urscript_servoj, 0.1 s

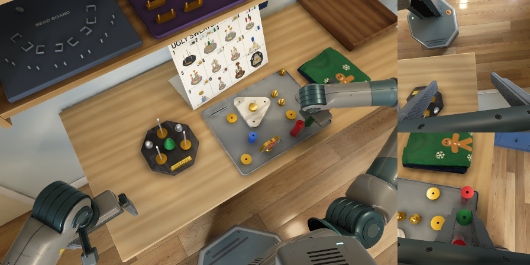R joints 125 74 -121 135 -96 109 147, 402 -493 89, 0 -45 -89, -100 1 0, 31. L joints 151 54 -115 119 -48 98 -120, 405 297 312, 0 0 -100, 0 100 0, 128. Torso joints 556. Base. Camera 204 151 1054, 36 -22 -91, -55 -84 -1
servoj([2.1841, 1.2961, -2.1090, 2.3648, -1.6724, 1.9008, 2.5723]) # right
rq_move(194) # right
servoj([2.6417, 0.9476, -2.0153, 2.0788, -0.8431, 1.7044, -2.0994]) # left
rq_move(0) # left
set_torso([0.556])
set_base([0.000, 0.000, 0.0000])

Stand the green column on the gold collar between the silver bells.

servoj([2.2753, 1.2549, -2.0723, 2.3563, -1.5829, 1.9353, 2.4943]) # right
rq_move(214) # right
servoj([2.6408, 0.9483, -2.0158, 2.0793, -0.8441, 1.7037, -2.0998]) # left
set_base([0.000, 0.000, 0.0002])
